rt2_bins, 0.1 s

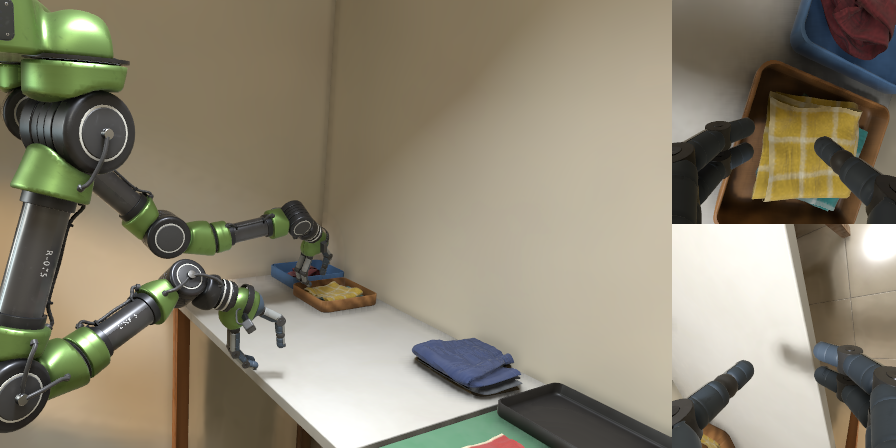R 442 -148 872, 50 0 -87, -85 16 -50, 50, tips 0 -34 146, 12 33 147, -12 33 147. L 807 259 876, 22 27 -94, 94 21 28, 50, tips 0 34 146, 12 -33 147, -12 -33 147. Base. Camera -96 -1167 1376, 55 81 -20, 83 -55 6

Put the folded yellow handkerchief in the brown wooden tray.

0 128 128 128 128 128 128 153 128 128 128 128 128 128 128 128 128 124 128 131 128 125 126 153 128 128 128 128 128 128 128 128 128 128 128 128
